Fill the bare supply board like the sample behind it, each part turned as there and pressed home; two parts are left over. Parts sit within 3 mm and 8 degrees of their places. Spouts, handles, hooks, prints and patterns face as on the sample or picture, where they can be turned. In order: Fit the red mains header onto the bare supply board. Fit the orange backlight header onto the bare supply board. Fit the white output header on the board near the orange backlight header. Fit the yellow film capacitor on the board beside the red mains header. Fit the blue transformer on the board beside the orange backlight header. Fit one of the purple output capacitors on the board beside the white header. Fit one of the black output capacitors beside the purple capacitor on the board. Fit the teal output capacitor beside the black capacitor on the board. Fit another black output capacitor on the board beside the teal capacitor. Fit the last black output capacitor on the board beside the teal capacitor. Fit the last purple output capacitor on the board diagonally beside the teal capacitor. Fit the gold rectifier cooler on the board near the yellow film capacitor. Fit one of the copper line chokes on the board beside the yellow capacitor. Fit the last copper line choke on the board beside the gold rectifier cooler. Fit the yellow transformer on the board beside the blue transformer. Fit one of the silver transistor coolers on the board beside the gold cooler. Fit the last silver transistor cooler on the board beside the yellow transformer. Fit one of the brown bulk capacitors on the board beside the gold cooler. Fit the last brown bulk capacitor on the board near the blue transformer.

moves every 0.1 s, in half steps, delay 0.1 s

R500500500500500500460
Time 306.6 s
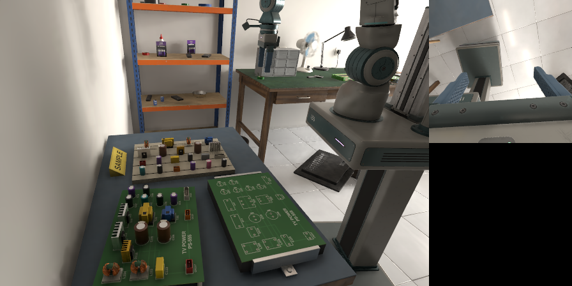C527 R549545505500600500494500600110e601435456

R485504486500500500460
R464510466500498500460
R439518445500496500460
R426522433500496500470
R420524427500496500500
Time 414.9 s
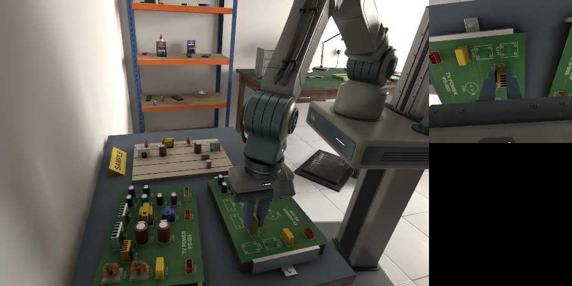C527 R525594342500600500404500473016e560477399

R501510501
R501510501
R500510500
R500512500
R500512500
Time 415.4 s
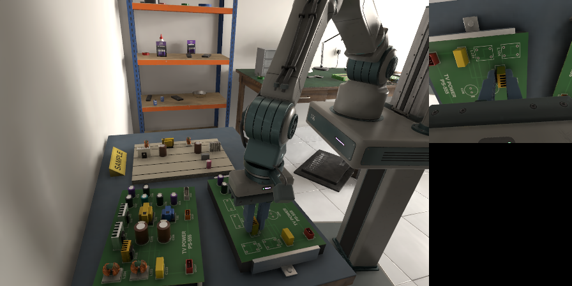C527 R525597343500600500404500473016e559478398

R500514500
R500518500
R500522500
R500524500
R499502499
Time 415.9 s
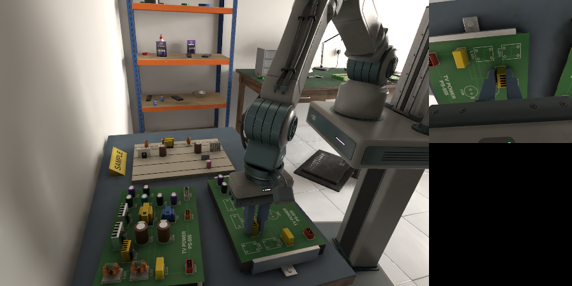C527 R525597343500600500404500473016e559479398

hold
hold
hold
hold
hold
hold
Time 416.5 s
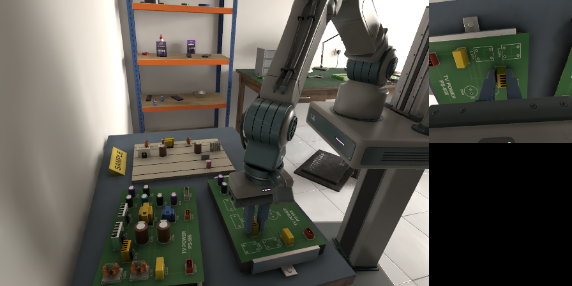C527 R525597343501600500404501473016e559479398

R497500500
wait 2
R497500500500500500510
R499500499500500500506
R500500500
hold
R499482501
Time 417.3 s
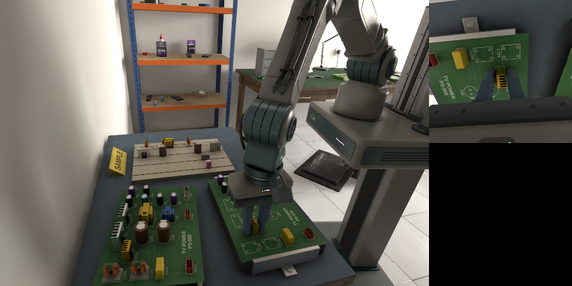C527 R525597343501600500404501473022e559479398

R499452501
R492438512500506500500
R477448530500520500500
R456472552500532500515
R442490569500538500500
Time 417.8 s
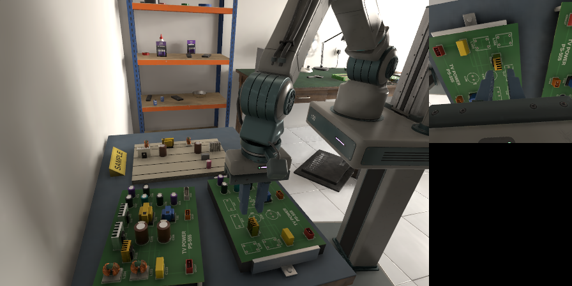C527 R520586348501600500401501485027e561472404

R434498581500538500500
R432500584500538500500
R432500584500538500500
R432500584500538500500
R432500584500538500500
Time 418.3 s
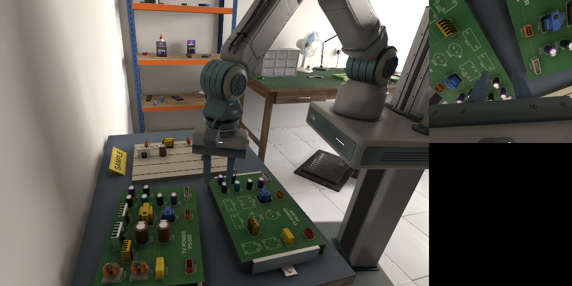C527 R502586369500600499402501520037e555471414

R430500583500538500500
R430500583500536500500
R431500581500536500500
R432500584500538500500
R432500584500538500500
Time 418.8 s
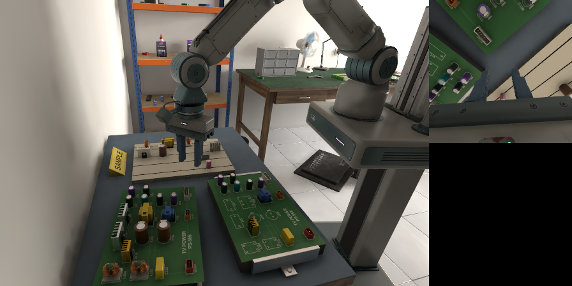C527 R484586390501600499414501552037e547475423

R432500584501538501500
R433500582500538500500
R433498582500538500500
R432500584500538500500
R430502583501538501500
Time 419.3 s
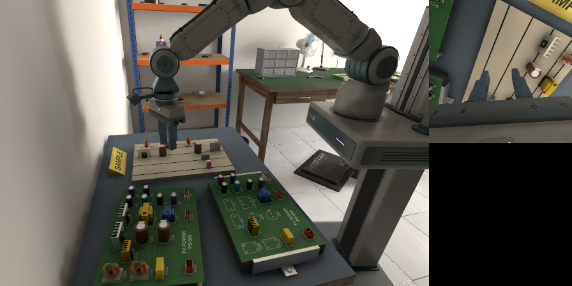C527 R466586412501600499437501578037e540483432

R431502581500538500500
R433508582500536500500
R433518582500536500500
R444530568501536501500
R460540548501532501500
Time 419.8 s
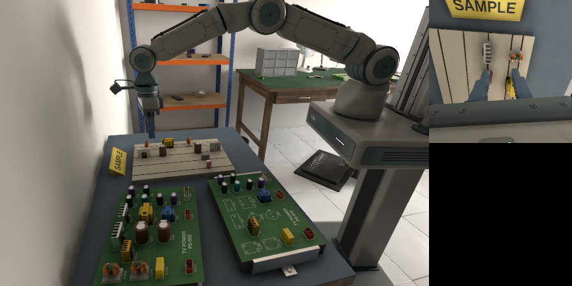C527 R449589432501600500466501594037e531501440

R478534526499522501500
R490518510
hold
R500498500
hold
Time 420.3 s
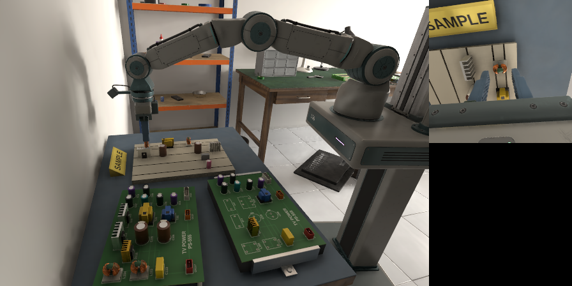C527 R446594435500600499475501597037e529508442

R500510500
R499528499
R497540497
R497536497
R499522499501502501500
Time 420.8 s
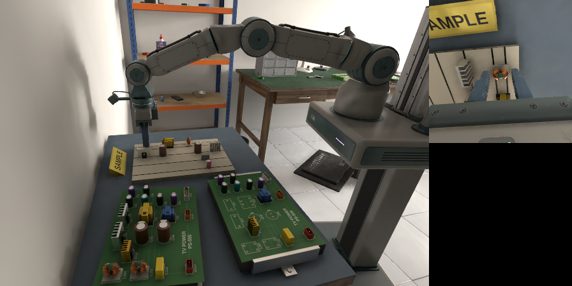C527 R445600435500600499475501597037e528513442

R500510500
hold
hold
R501498501500500500463
hold
R500500500
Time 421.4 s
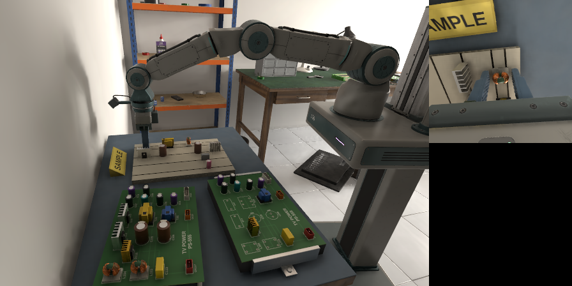C527 R445602435500600500476500597025e528513442

hold
R500484500500502500500
R501454499500506500500
R515432484500516500500
R538430457500526500500
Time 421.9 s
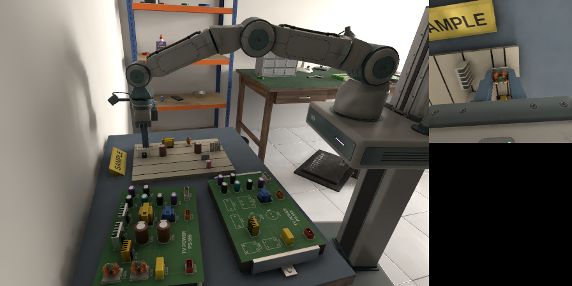C527 R445596435500600500479500598024e529506441

R559442429500534500500
R571460416500536500500
R575480414500538497500
R575492412500536497500
R577498410500536500500
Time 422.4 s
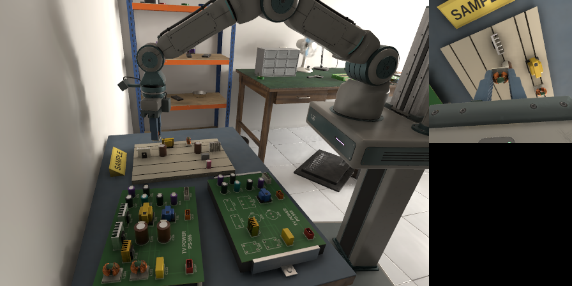C527 R462585416500600500510500599024e540484427

R577500410500536500500
R577500410500538500500e549464434
R575500412499536499500e549470434
R577500410500536500500e551474438
R578498412500536500500e552478442
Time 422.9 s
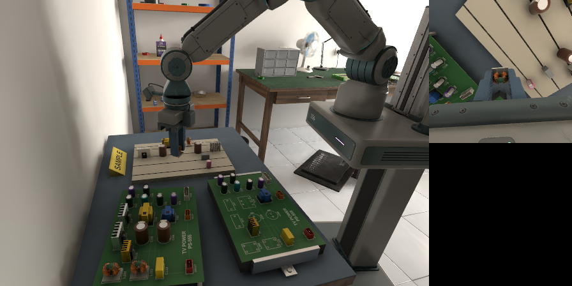C527 R482585393500600500542500591024e553475411

R577500410500536500500
R575500412499536499500
R577500410500536497500
R577500413501538499500
R577500410500538500500
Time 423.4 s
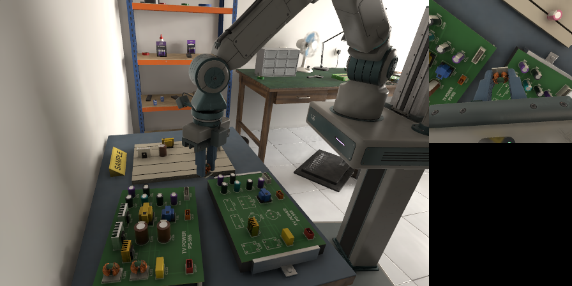C527 R502585370501600500569499572024e567472396

R577500410500536500500
R577498410500536500500
R575500412500536500500
R577506413499536499500
R574514416499536499500
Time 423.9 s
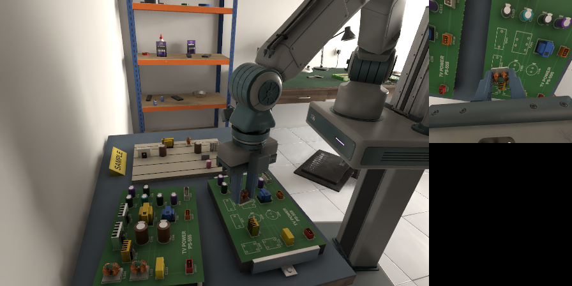C527 R523585347500600500589499546024e582473384

R559530432500532500500
R533550459500522500500
R511550486500510500500
R501528499
hold
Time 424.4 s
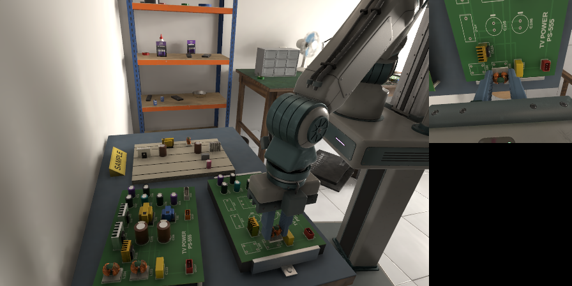C527 R533595335501600501596499527024e586480376

R500498503499500501500
hold
hold
hold
R499502501
R499506501
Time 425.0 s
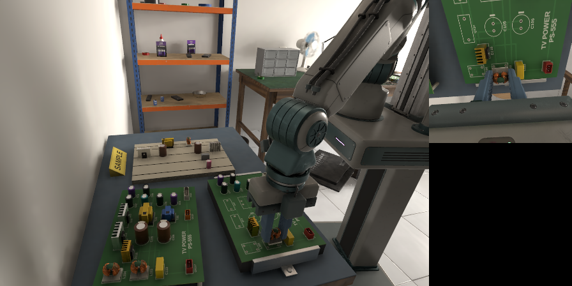C527 R533595336500600500596500527024e586479377

R499510501
R500510503
R500510503
R499510501
R500512500
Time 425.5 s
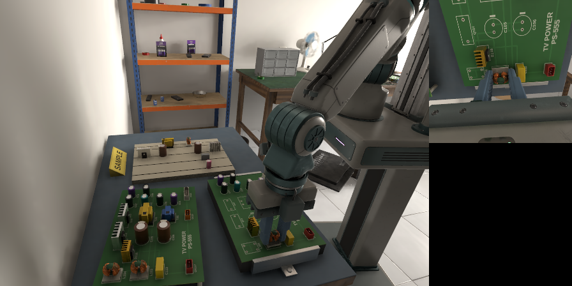C527 R533597336500600500596500527024e586481376

R500512500
R500516500
R500520500
R500522500
R500528500
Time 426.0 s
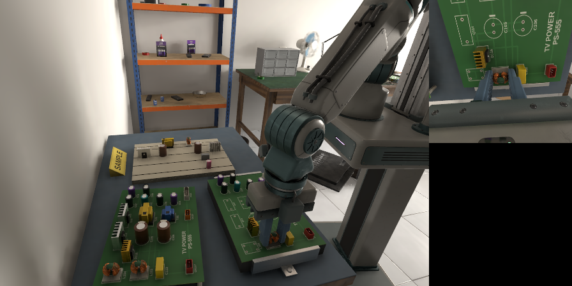C527 R533598336500600500596500527024e585481376

R500532500
R500534500
R499502499
hold
hold
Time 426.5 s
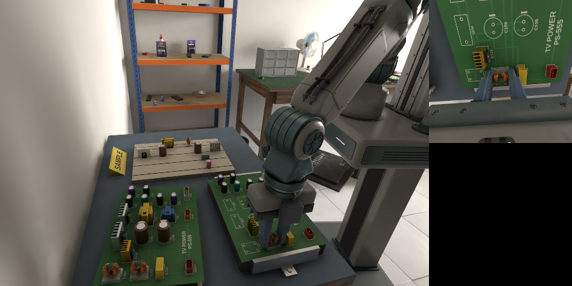C527 R533598336500600500596500528024e586481376

hold
hold
hold
R500500500
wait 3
R500500500500500500510
R500500500500500500507
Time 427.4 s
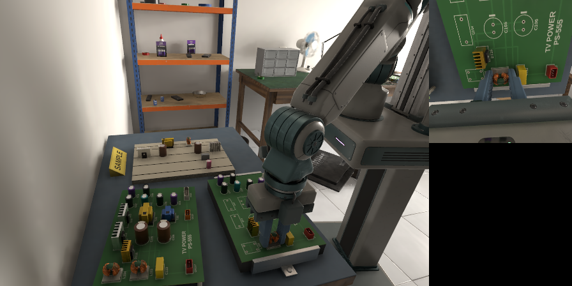C527 R533598336500600500596500527024e585481376

hold
hold
R500498500
R499472501
R499442504
R491438521500488500500
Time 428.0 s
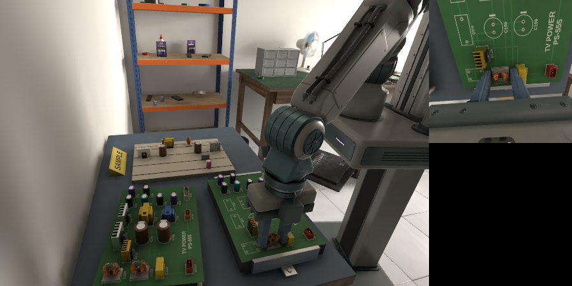C527 R533595336500600500596500527031e587478377

R480456544500474500506
R464478573500464500500
R456492593500460500500
R453498605500460500500
R451500605500460500500
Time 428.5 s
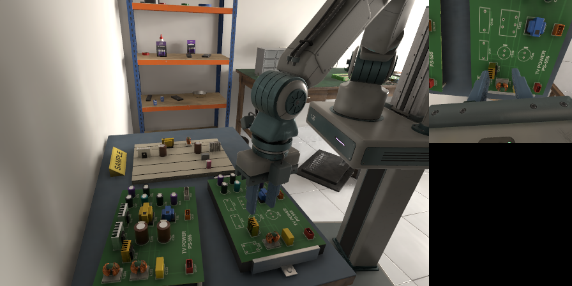C527 R525587352500600500585500552037e579469389

R451500605500460500500
R449500606500460500500
R449500606500460500500
R452500606501460501500
R451500605501460501500
